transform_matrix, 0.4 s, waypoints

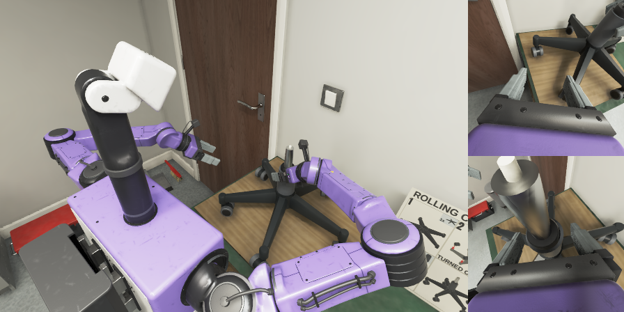R 573 -32 237, 35 68 -64, 89 -45 1, 94. L 481 252 226, 67 -43 -61, -54 -84 0, 75. Base. Camera -94 -414 904, 57 55 -62, 68 -74 -3
right matrix: 0.283 0.894 0.347 0.573 0.579 -0.448 0.681 -0.032 0.765 0.009 -0.645 0.237; gripper: 0.094
left matrix: 0.511 -0.543 0.666 0.481 -0.329 -0.840 -0.433 0.252 0.794 0.002 -0.608 0.226; gripper: 0.075
base: 0.000 0.000 0.000

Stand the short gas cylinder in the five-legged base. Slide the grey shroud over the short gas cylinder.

right matrix: 0.283 0.894 0.348 0.560 0.579 -0.448 0.682 -0.061 0.765 0.009 -0.644 0.261
left matrix: 0.511 -0.543 0.666 0.481 -0.328 -0.840 -0.433 0.252 0.795 0.002 -0.607 0.227
